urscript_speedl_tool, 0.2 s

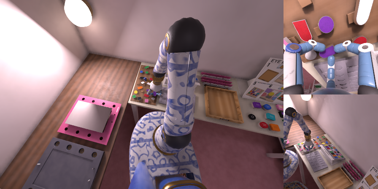R 101 707 408, 0 100 0, 89 0 45, 24, tips 0 -22 132, 15 8 131, -18 11 132. Base. Camera 720, 0 87 49, 100 0 0

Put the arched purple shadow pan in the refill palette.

speedl(in_tool([-0.001, 0.004, -0.032, 0.00, 0.00, 0.00]), a=5)
rq_move(238)
set_thumb([0.000, 0.000, 0.000])
set_index([0.000, 0.000, 0.000])
set_middle([-0.003, -0.007, -0.004])
set_base([0.000, 0.000, 0.00])
